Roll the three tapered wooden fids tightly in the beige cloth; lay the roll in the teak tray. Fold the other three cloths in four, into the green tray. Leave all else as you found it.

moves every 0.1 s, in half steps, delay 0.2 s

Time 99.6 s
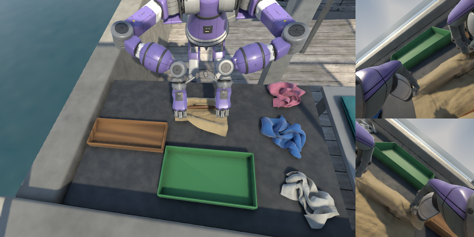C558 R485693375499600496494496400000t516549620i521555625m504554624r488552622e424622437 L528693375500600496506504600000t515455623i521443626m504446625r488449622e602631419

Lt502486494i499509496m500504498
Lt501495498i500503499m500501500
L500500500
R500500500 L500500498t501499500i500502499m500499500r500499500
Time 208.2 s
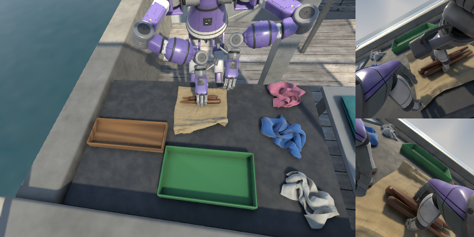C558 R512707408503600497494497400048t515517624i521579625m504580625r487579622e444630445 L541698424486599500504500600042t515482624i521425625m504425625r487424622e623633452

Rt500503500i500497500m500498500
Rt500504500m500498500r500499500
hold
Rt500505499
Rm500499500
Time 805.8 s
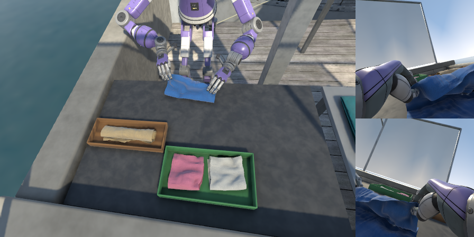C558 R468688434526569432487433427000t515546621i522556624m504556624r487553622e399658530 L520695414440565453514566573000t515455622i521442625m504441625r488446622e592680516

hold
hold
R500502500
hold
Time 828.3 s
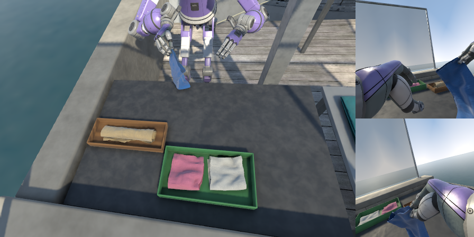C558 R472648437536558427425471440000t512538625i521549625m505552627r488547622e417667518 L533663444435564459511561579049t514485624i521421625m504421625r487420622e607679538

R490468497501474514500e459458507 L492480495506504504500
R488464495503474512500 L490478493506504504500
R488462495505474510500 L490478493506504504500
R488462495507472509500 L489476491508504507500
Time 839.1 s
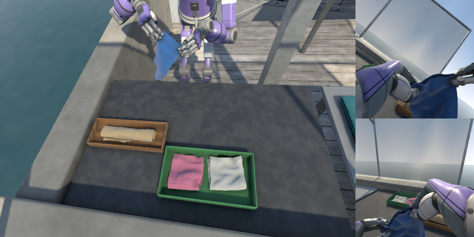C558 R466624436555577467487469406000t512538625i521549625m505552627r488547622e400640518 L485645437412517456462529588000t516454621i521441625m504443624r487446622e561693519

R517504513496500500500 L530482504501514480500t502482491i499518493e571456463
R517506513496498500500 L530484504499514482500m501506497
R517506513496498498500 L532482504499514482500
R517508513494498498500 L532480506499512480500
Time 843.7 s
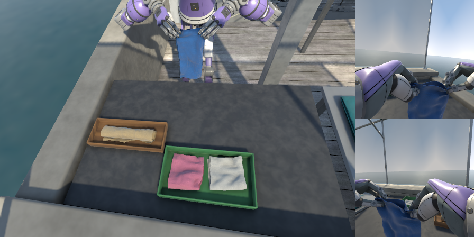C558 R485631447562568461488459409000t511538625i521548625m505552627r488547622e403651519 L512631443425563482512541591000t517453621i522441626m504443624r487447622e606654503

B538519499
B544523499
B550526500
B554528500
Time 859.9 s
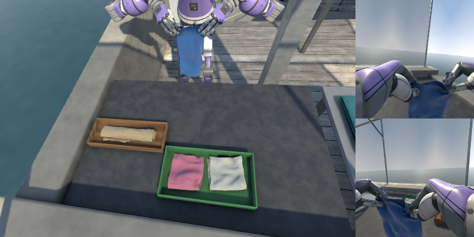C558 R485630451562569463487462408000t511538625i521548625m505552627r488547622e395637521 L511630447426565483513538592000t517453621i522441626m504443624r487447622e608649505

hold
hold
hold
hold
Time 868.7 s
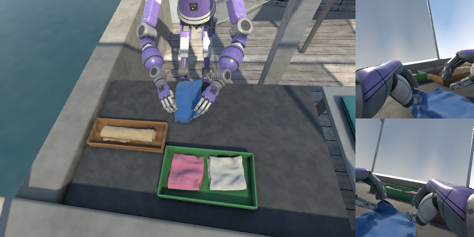C558 R474699389546568443490440421018t515531624i521563625m504563625r488564622e433666505 L502699386439567457510560579019t515471625i521436626m504436625r487436622e568663488

R486458501506502500500t500498500i500502500m500502500r500502500 L514456497504500498500t500502500i500499500m500499500r500499500
R487462511504502502500t500494500i500506500m500506500r500506500 L519460509502498496500t500507500i500493500m500493500r500493500
R488470525502502504500t500498500i500502500m500502500r500502500 L522472524t500501500i500499500m500499500r500499500
R493480542t500495500i500504500m500504500r500504500 L521480540500498498500t500505500i500495500m500495500r500495500
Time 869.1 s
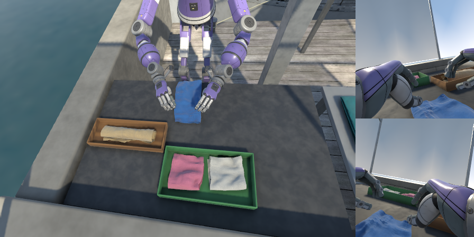C558 R472691389545569444489442419030t515524624i521570625m504570625r488571622e427659504 L504691385441569458510558581029t515475625i521431626m504431625r487430622e573658487

R496486552500502502500t500497500i500502500m500502500r500502500e452502533 L519486549t500501500i500499500m500499500r500499500
R500492558500502504500i500502500m500502500r500502500 L516492555498500498500t500504500i500496500m500496500r500496500
R500490558t500498500 L516492555498498496500t500502500i500499500m500499500r500499500
R500494558500502502500i500501500m500501500 L514494555t500503500i500498500m500498500r500498500e537520539
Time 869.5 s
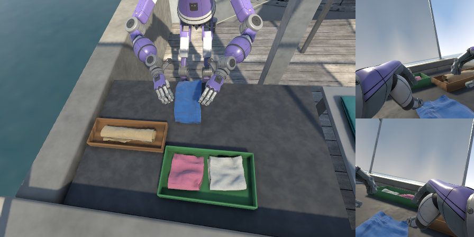C558 R470686397543571444489442419038t515520624i521574625m504574625r488574622e417658509 L509686393443570458510557581037t515479625i521427626m504427625r487426622e582662493

R500494558500502502500r500501500 L512494555
R502496556 L512496555500500500500m500498500
R502498556500500502500 L512496557498500498500t500501500i500499500r500499500
R502498558500502504500 L512496557498498498500t500501500r500499500
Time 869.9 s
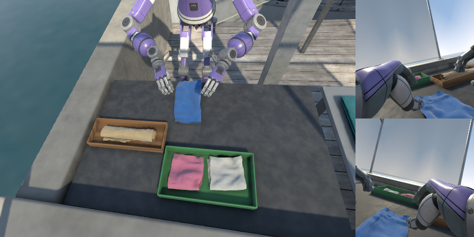C558 R470684410540572443489442419041t515519624i521575625m504575625r488575622e409660517 L512685405445571456510558581042t515482625i521425626m504425626r487424622e590667502

R502498558500502504500 L510498557498498498500t500502500i500498500m500499500r500498500
R502498558500502504500e476502530 L510500557
R504502556500502504500e478502529 L510502557498498498500m500499500
R506506557500502504500e484506531 L510506557498498496500
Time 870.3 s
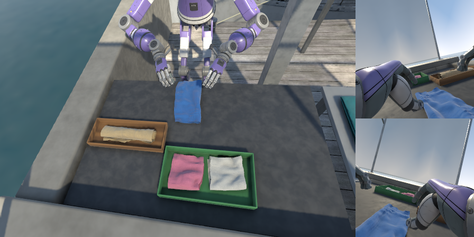C558 R470684422538572442490441420041t515519624i521575625m504575625r487576622e403662525 L515684417446571455510559580044t515483625i521424626m504423626r487423622e596671511

R506508557498504504500e488510533 L510508557498498496500t500501500i500499500m500499500r500499500
R504512558496504506500 L510512557496498498500
R506518557496504506500 L508518557496498498500r500499500e515516549
R506520555498504506500 L506520555494498498500e511516549
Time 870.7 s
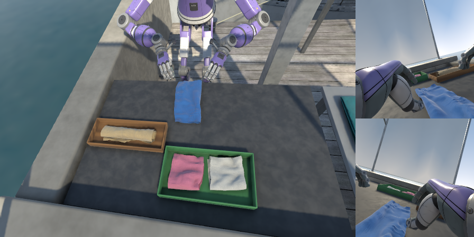C558 R471684434534573441489440420041t515519624i521575625m504575625r487576622e400663531 L517685429449572453510560580046t515484625i521423626m504422626r487422622e601674520

R508522553498504506500 L506522553494496498500t500501500i500499500m500499500r500499500e504520554
R510526553496504506500 L506524553494496496500e500522560
R508526551494504506500 L506526551494498496500
R508528551494504506500 L506530553494498498500
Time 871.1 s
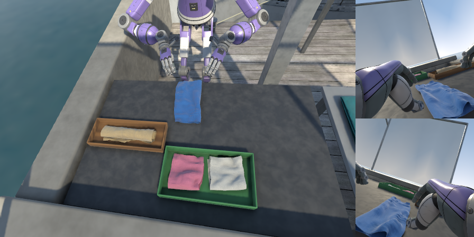C558 R473689446529573438490438422041t515519624i521575625m504575625r487576622e399667539 L519689441451571449509563577048t515484625i521422626m504422626r487421622e603678532

R509528549496504506500 L505528548494496498500
R509524539498502504500 L503522538
R506516525498502504500 L500514524496498498500
L499510512
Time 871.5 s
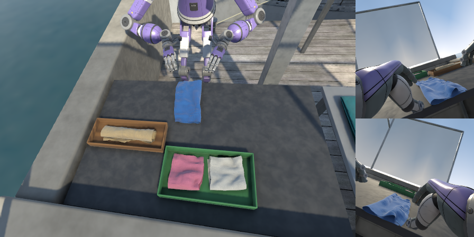C558 R474694457524571434490434425041t515519624i521575625m504575625r487576622e400672546 L521694452454569445509566575049t514485625i521421626m504421626r487421622e602683546

hold
hold
R500500500
hold
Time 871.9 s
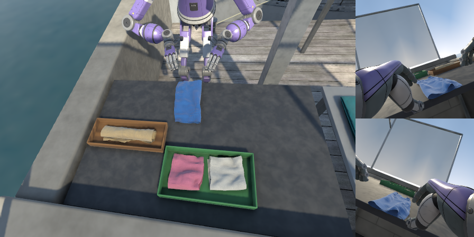C558 R475696460522571433491433426041t515519624i521575625m504575625r487576622e401674548 L521696455455569443509567574049t514485625i521421626m504421626r487421622e601685551

hold
R500502500
hold
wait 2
L496504498496504498500t501502500i500498500m500498500r500498500
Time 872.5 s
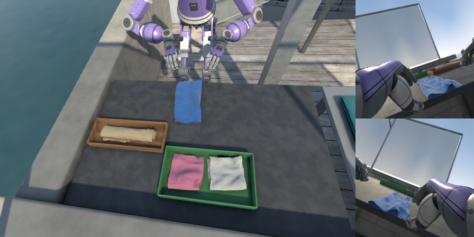C558 R475696460522571433491433426041t515519624i521575625m504575625r487576622e401674548 L521696455455569443509567574049t514485625i521421626m504421626r487421622e601685551

L490510497492510495500
L482516495488514493500t500504500i500496500m500496500r500496500
L478518492485514491500t500502500i500498500m500498500r500498500
L478520492485514491500t500505500i500496500m500496500r500496500
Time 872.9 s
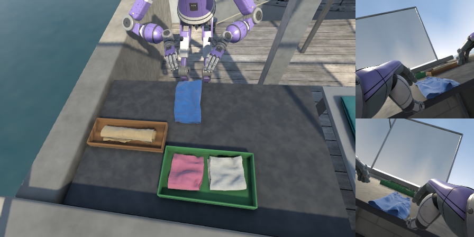C558 R475696460522571433491433426041t515519624i521575625m504575625r487576622e401674548 L520698454454568443514570570052t515486625i521420626m504419626r487419622e600685550

L479520490485514491500t500502500i500498500m500498500r500498500
L479520488486512493500t500504500i500496500m500496500r500496500
L479520488488510493500
L479520486488508495500t500504500i500497500m500497500r500497500
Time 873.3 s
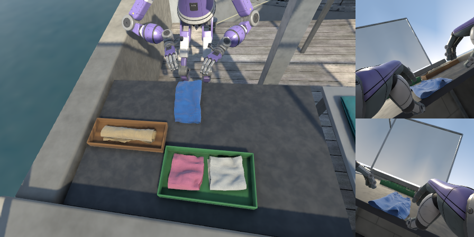C558 R475696460522571433491433426041t515519624i521575625m504575625r487576622e401674548 L515702452452564440526576560059t515490625i521416626m504416626r487415622e596688550

L479520484488506495500i500498500m500498500r500497500
L481518483490506495500t500503500i500498500m500498500
L481518481492506497500i500498500m500498500r500498500
L481516481492504497500
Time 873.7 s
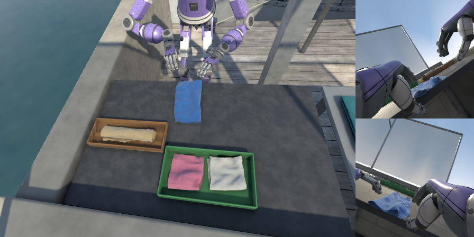C558 R475696460522571433491433426041t515519624i521575625m504575625r487576622e401674548 L510706449451561437532579552066t515494625i521413626m504413626r487412622e589692550

L483516481494502498500
L487512483496500500500
L493508489498500500500
hold
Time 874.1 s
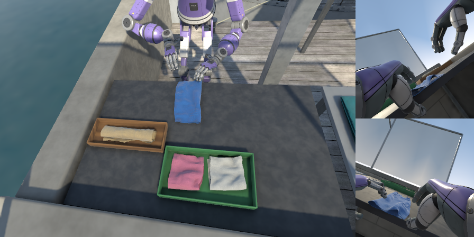C558 R475696460522571433491433426041t515519624i521575625m504575625r487576622e401674548 L507709445451558435535581547069t515495625i521411626m504411626r487410622e581695548

hold
L500500500
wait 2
L500502500
L500506498
L498510498
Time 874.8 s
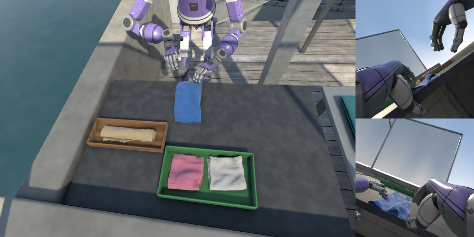C558 R475696460522571433491433426041t515519624i521575625m504575625r487576622e401674548 L506710444451558435535582546069t515495625i521411626m504411626r487410622e579696547

L498512498
L500512500
L500512500
L498512498
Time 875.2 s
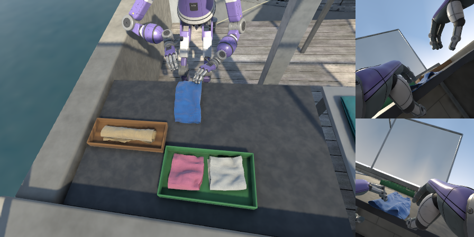C558 R475696460522571433491433426041t515519624i521575625m504575625r487576622e401674548 L505712444450558435535582546069t515495625i521411626m504411626r487410622e577697547

L498512498
L500512498
L500512500
L500512500
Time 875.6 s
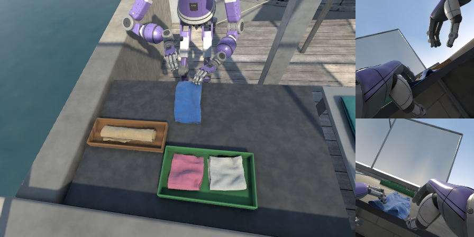C558 R475696460522571433491433426041t515519624i521575625m504575625r487576622e401674548 L505714443450558435535582546069t515495625i521411626m504411626r487410622e575697548

L498510498
L498510498
hold
L500504500
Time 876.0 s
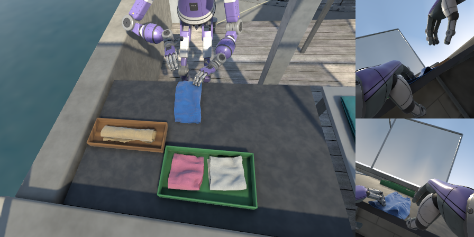C558 R475696460522571433491433426041t515519624i521575625m504575625r487576622e401674548 L505717443450558435535582546069t515495625i521411626m504411626r487410622e573698549

hold
hold
L504502498i499502500
L506502498
L510502499
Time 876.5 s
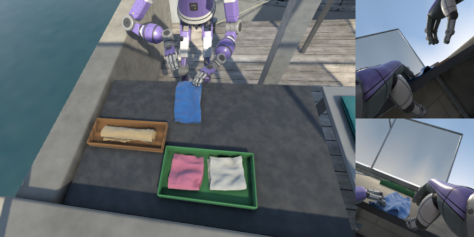C558 R475696460522571433491433426041t515519624i521575625m504575625r487576622e401674548 L505717443450557435535582546070t515495625i521410625m504410625r487410622e572698549

L512502499
L512502499i500503500
L512502499
L512504497
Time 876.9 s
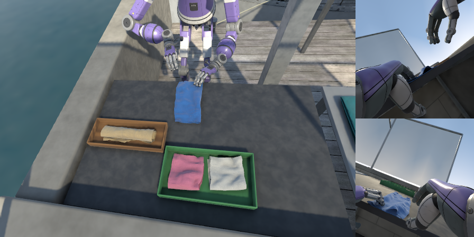C558 R475696460522571433491433426041t515519624i521575625m504575625r487576622e401674548 L507718443450557435535582546071t515495625i521409625m504410626r487410622e573698549

L512504497i500504500m500502499
L512502499
L512502499
L510504499m500502500
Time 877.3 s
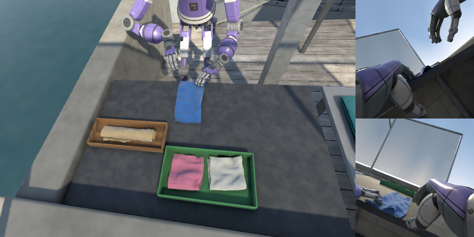C558 R475696460522571433491433426041t515519624i521575625m504575625r487576622e401674548 L509718442450557435535582545071t515495625i521409625m504410625r487410622e574698549

L506504498i500504500m500502500
hold
Li499505500
Li499505501
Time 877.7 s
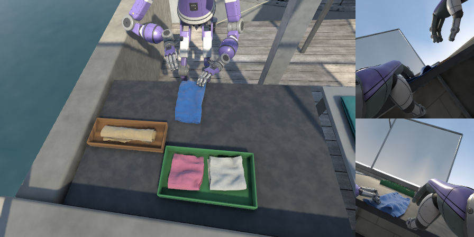C558 R475696460522571433491433426041t515519624i521575625m504575625r487576622e401674548 L511718442450557435535582545071t515495625i521410625m504410625r487410622e575697549

hold
L502504500i500506501m500503501
L504504502500502500500
L504504504
L503504508502504500500e506500504
Re496496496 L503504512502506500500
L505504514500508498500
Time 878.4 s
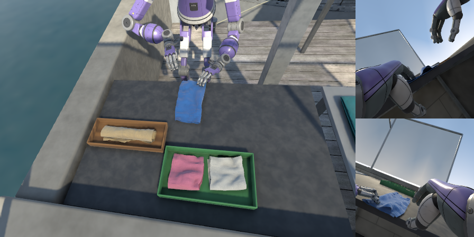C558 R475696460522571433491433426041t515519624i521575625m504575625r487576622e401674548 L511718443450557435535582545070t515495625i521410625m504410626r487410622e575697549

R500500500 L505504514500508498500i500506500m500503499
L503504514502506500500m500503499
L503504514502506500500i500506500
L503504514502508498500
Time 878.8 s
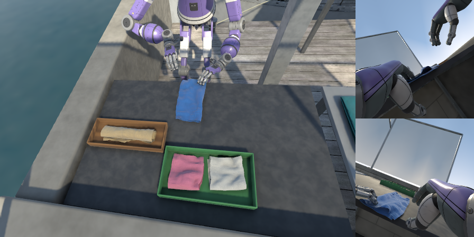C558 R475696460522571433491433426041t515519624i521575625m504575625r487576622e400674548 L512717445447557437537582543070t515495625i521410625m504411626r487410622e578697550

L503504514500508498500
L503504510500506500500
L502504506
Li500497500
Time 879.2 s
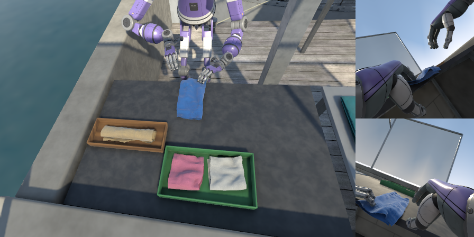C558 R475696460522571433491433426041t515519624i521575625m504575625r487576622e400674548 L513718448444557440540582541068t515495625i521413625m504411625r487410622e581696551

Li500495500
hold
Lm501505501
hold
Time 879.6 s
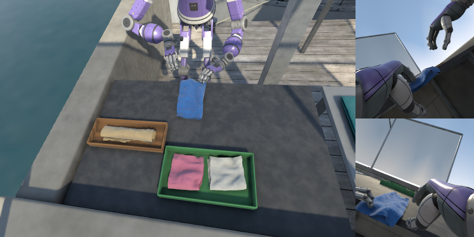C558 R475696460522571433491433426041t515519624i521575625m504575625r487576622e400674548 L513718449443557441540582541069t515495625i521413626m504410625r487410622e581696551

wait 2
Lm500505500
Rm500501500
R500504502498500500500t500499500i500501500r500501500
R500510504494498504500 Lm500505499
R502520506490496505500t500498500i500502500m500501500r500502500
R503526508485496507500t500499500i500501500r500501500 Lm500506499
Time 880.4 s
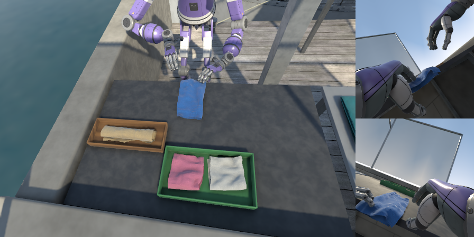C558 R475697460522570433491433427042t515519624i521575625m504576625r487576622e401674548 L513718449443557441540582541070t515495625i521411625m504410626r487410622e581696551

R507528509483496509500t501497500i500502500m500502500r500502500
R507528509483496509500t501499500i500501500m500501500r500500499
R508530507481496509500t500497500i500503500m500503500r500503500
R510528503481494507500t500499500i500501500m500501500r500501500
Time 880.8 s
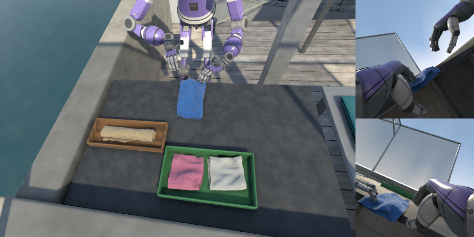C558 R476701462521565427496426433045t515517624i521577625m504577625r487577622e402676551 L513718449443557441540582541070t515495625i521411625m504410625r487410622e581696551

R512528501480494505500t500497500i500503500m500503500r500504500e516514497
R514524499478494504500t500499500i500501500m500501500r500501500
R518522495478492502500t500497500i500503500m500503500r500503500
R519518491480492501500t500499500i500501500m501500500r500499500
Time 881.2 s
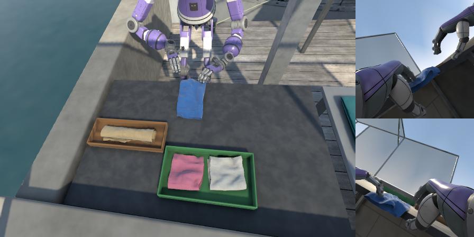C558 R478707463520555419503417444049t515515624i521579625m504579625r487580622e405680553 L513718449443557441540582541070t515495625i521411625m504410625r487410622e581695551

R519514485482494501500t500497500i500503500m500503500r500503500 Lm501506500
R519514485484494501500t500499500i500500501m500501500r500501500
R519512483486494501500t500497500i500503500m500503500r500503500
R517508481488494501500t500499500i499500500m500501500r500501500
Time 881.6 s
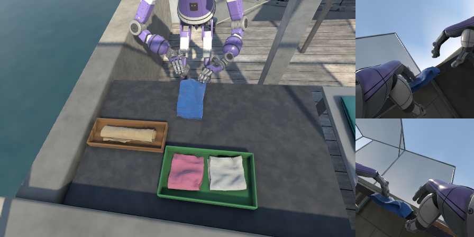C558 R482710460524542413507409458053t515513624i521581625m504581625r487581622e410683550 L513718449443557441540582541070t515495625i521411625m504410625r487410622e581695551

R519508481490494499500t500498500i500502499m500502500r500502500
R518508479492496499500i500501500 Lm500506500
R514504477494498500500
R512502475
